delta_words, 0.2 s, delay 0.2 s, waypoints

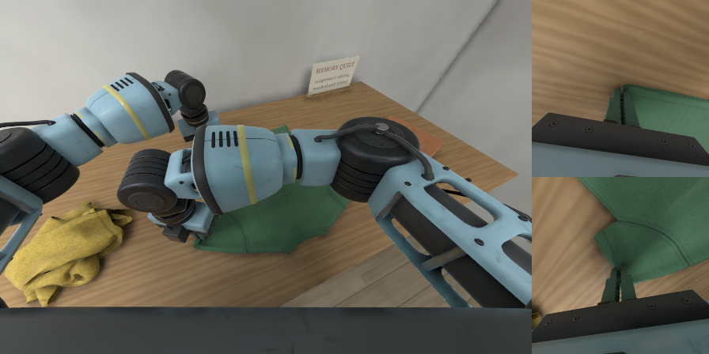R -152 413 152, 5 100 -1, 98 -5 -19, 5. L -190 412 448, 1 100 10, 92 -5 40, 4. Base. Head 0 52. Camera 1227, 0 79 62, 100 0 0

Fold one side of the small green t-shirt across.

R right 5 down 2 tipaway 0 close 1 L right 2 down 4 away 2 tipright 1 open 1 B500500500 E501500
